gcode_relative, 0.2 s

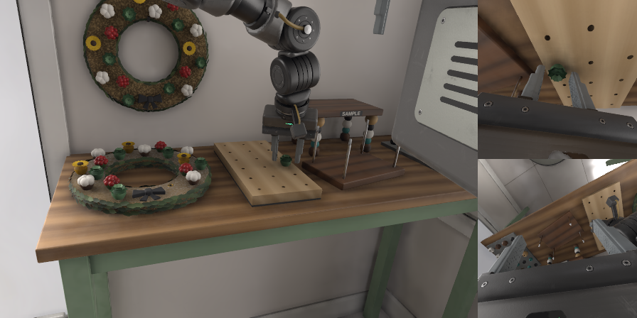R 457 -14 334, 0 0 -100, 0 100 0, 110. L 604 140 49, 33 -9 -94, 25 97 0, 41. Camera -120 323 328, 92 -10 -37, -8 -100 5

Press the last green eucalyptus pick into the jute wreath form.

G4 P0
